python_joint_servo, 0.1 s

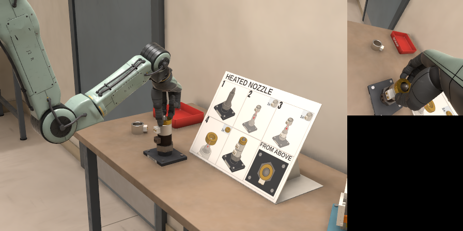R joints 14 8 110 22 -88 -33, 584 -29 990, 0 -1 -100, 91 42 0, 37, tips 21 27 148, 31 82 150, 7 84 150, -13 51 68. Torso joints 775. Camera -535 -1095 1561, 69 63 -34, 67 -74 -1
arm.servo_j([0.237, 0.138, 1.925, 0.379, -1.534, -0.582])
arm.gripper.move(0.037)
arm.move_thumb(0.021, 0.027, 0.148)
arm.move_index(0.031, 0.082, 0.150)
arm.move_middle(0.007, 0.084, 0.150)
arm.move_ring(-0.013, 0.051, 0.068)
torso.move(0.775)

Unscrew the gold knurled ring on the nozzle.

arm.servo_j([0.290, 0.231, 1.803, 0.555, -1.671, -0.901])
arm.gripper.move(0.022)
arm.move_thumb(0.020, 0.055, 0.140)
arm.move_index(0.029, 0.068, 0.146)
arm.move_middle(0.007, 0.069, 0.144)
arm.move_ring(-0.013, 0.052, 0.068)
